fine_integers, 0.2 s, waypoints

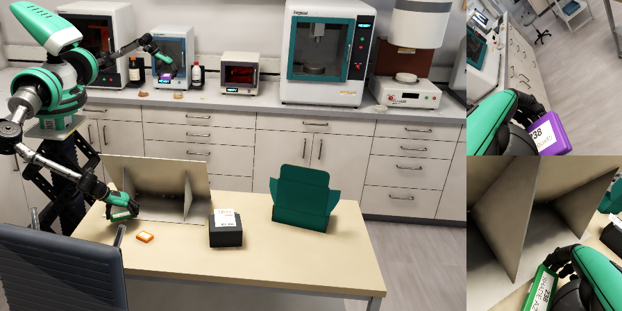R 434 -470 884, -4 14 -99, 88 47 3, 85, tips 15 -4 124, 22 95 125, 4 96 125, -13 94 121, -28 92 108. L 422 403 1192, 1 0 -100, -100 -9 -1, 53, tips 15 -13 124, 21 -80 125, 4 -81 125, -12 -81 121, -28 -77 109. Base. Camera 959 -1764 1818, -6 89 -45, 100 9 3
43405,-47024,88405,-15575,-26065,-1537,8502,1516,-431,12448,2151,9523,12492,416,9618,12519,-1307,9401,12105,-2794,9191,10829,42176,40281,119172,-23213,21131,-85,5297,1534,-1258,12415,2083,-8014,12532,391,-8097,12510,-1214,-8119,12119,-2773,-7744,10896,0,0,0

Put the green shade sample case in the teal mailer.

44679,-49305,90374,-15570,-26060,-1540,7090,1520,1711,12566,2103,8017,12592,410,9169,12503,-1253,9078,12124,-2796,9231,10798,42225,40250,119197,-23167,21099,-54,3802,1573,-3359,12107,2133,-6922,12353,376,-7529,12413,-1191,-7744,12060,-2765,-7751,10904,-28,26,1
